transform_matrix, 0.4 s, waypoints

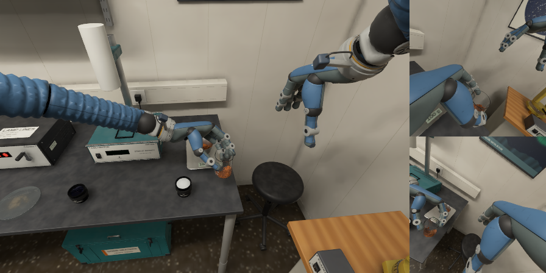R 569 -332 365, 0 0 -100, 100 0 0, 154, tips 26 -17 196, 37 167 199, 7 168 200, -22 168 194. L 616 -126 174, -57 -59 -57, -72 70 -1, 62, tips 27 -29 198, 37 -118 200, 7 -117 200, -22 -111 194. Camera 107 -9 702, 77 -8 -63, -10 -100 0
right matrix: 0.000 1.000 -0.002 0.569 1.000 0.000 0.001 -0.332 0.001 -0.002 -1.000 0.365; gripper: 0.154; thumb: 0.026 -0.017 0.196; index: 0.037 0.167 0.199; middle: 0.007 0.168 0.200; ring: -0.022 0.168 0.194
left matrix: -0.402 -0.719 -0.568 0.616 -0.408 0.695 -0.591 -0.126 0.820 -0.006 -0.573 0.174; gripper: 0.062; thumb: 0.027 -0.029 0.198; index: 0.037 -0.118 0.200; middle: 0.007 -0.117 0.200; ring: -0.022 -0.111 0.194

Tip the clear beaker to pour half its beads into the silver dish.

right matrix: 0.000 1.000 -0.001 0.569 1.000 0.000 0.001 -0.332 0.001 -0.001 -1.000 0.365
left matrix: -0.432 -0.648 -0.627 0.554 -0.369 0.762 -0.533 -0.153 0.823 0.001 -0.568 0.112; gripper: 0.047; thumb: 0.029 -0.052 0.194; index: 0.037 -0.104 0.197; middle: 0.007 -0.109 0.198; ring: -0.022 -0.110 0.194
